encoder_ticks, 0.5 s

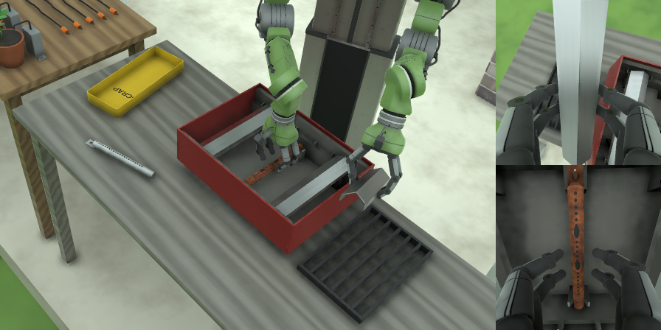R joints -25 -31 56 75 137 123 -84, 375 -60 93, 1 0 -100, -40 -91 0, 41, tips 18 -29 147, 18 29 146, -18 29 146, -18 -28 146. L joints 0 -42 74 84 148 104 -130, 504 199 244, 50 0 -86, -11 -99 -6, 49, tips 18 32 146, 18 -33 146, -18 -33 146, -18 32 146. Torso joints 803. Base. Camera 1490 209 1263, -66 -20 -73, -37 92 8
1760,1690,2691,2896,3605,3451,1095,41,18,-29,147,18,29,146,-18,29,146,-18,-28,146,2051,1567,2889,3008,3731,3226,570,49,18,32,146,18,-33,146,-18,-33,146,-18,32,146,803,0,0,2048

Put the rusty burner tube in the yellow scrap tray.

1761,1705,2658,2889,3628,3412,1122,42,18,-29,147,18,29,146,-18,29,146,-18,-29,146,2051,1566,2889,3009,3731,3227,570,34,18,-2,133,18,16,122,-18,16,122,-18,-16,122,804,0,0,2048
